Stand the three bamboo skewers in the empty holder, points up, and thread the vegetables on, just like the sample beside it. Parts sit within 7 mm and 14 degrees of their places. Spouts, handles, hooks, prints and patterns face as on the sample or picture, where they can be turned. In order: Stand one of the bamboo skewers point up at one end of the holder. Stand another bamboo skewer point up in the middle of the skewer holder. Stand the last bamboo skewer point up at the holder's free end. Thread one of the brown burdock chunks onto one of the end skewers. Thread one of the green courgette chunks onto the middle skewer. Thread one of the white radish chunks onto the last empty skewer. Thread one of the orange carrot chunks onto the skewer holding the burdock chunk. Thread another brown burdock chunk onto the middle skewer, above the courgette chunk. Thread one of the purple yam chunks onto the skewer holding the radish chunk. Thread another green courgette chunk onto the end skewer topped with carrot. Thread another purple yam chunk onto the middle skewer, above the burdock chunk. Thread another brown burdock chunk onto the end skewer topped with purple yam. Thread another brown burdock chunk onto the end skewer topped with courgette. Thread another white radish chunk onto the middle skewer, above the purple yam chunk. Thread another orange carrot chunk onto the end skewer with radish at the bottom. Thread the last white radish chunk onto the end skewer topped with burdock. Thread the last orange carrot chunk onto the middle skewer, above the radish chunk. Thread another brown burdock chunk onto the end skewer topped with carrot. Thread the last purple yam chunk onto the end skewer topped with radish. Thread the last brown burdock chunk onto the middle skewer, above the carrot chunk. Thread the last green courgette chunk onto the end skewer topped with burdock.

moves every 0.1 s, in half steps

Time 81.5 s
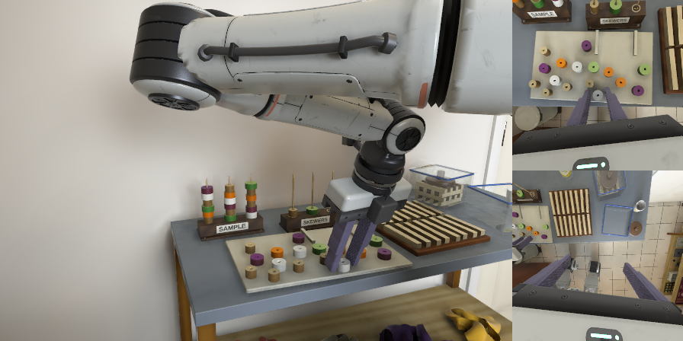C515 R631513414500600500599500514128e700458386 L537582396485594531590500544035e483497343

L500500500
hold
hold
hold
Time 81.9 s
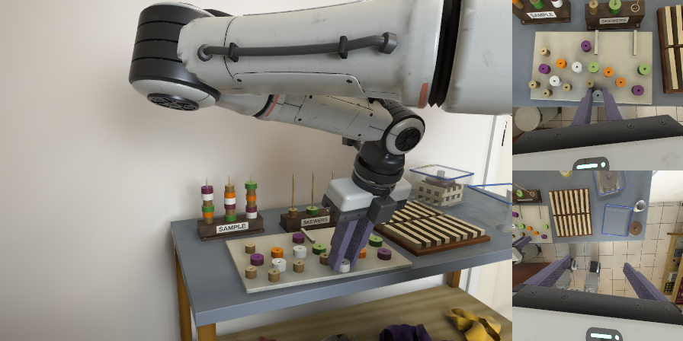C515 R631513414500600500599500514128e700458386 L537582396485594531590500543024e483497343

hold
hold
L500500500500500500493
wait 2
L500488500500500500490
L500476502
L502466514
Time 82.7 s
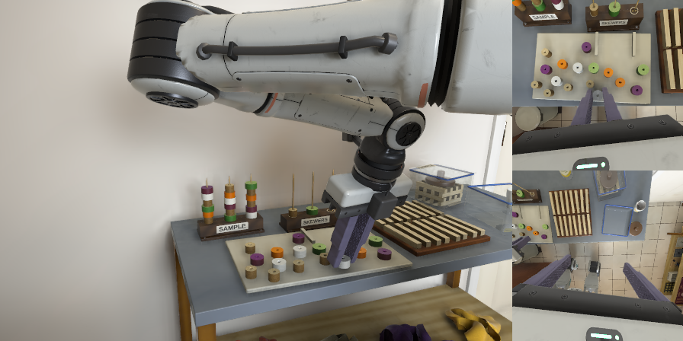C515 R631513414500600500599500514128e700458386 L537579396485594531590500543023e482496342

L502460530
L504452554498504500500
L506448576500506500500
L508446588500506500500e526470542
